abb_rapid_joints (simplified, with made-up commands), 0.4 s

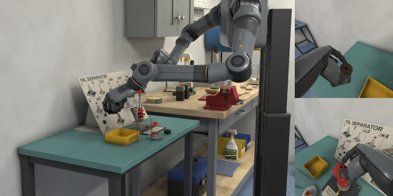R joints 44 59 -82 112 9 -34 122, 545 -38 204, -2 60 -80, 99 -11 -10, 4, tips 17 32 123, 25 60 125, 6 45 63, -14 42 56. L joints 7 39 -17 94 26 -47 66, 634 323 174, 22 -45 -86, -85 -53 6, 21, tips 17 -21 123, 26 -72 125, 6 -45 63, -14 -43 56. Torso joints 889. Base. Camera 446 1897 502, 3 -98 -17, -100 -3 0
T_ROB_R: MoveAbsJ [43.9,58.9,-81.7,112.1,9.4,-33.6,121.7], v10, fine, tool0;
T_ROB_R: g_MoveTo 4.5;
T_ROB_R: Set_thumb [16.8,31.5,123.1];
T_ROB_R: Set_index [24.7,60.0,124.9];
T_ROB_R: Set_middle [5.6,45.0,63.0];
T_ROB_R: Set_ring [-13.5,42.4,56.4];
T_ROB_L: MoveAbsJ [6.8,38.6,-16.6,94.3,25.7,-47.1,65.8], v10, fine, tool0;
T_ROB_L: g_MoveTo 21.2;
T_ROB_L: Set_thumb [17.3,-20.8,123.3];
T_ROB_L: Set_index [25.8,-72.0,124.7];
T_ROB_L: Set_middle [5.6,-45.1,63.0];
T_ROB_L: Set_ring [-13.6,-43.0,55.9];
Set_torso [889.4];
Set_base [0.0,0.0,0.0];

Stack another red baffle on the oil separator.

T_ROB_R: MoveAbsJ [42.9,58.1,-81.5,110.9,8.5,-33.1,121.7], v30, fine, tool0;
T_ROB_R: g_MoveTo 0.0;
T_ROB_R: Set_thumb [21.2,45.9,118.9];
T_ROB_R: Set_index [23.7,45.3,119.1];
T_ROB_R: Set_middle [5.6,44.5,63.7];
T_ROB_R: Set_ring [-13.4,42.4,56.4];
T_ROB_L: MoveAbsJ [6.7,38.6,-16.6,94.4,25.7,-47.1,65.8], v10, fine, tool0;
T_ROB_L: g_MoveTo 6.0;
T_ROB_L: Set_thumb [19.4,-33.6,120.6];
T_ROB_L: Set_index [24.8,-59.3,121.8];
T_ROB_L: Set_middle [5.6,-45.2,63.0];
T_ROB_L: Set_ring [-13.5,-43.0,55.9];
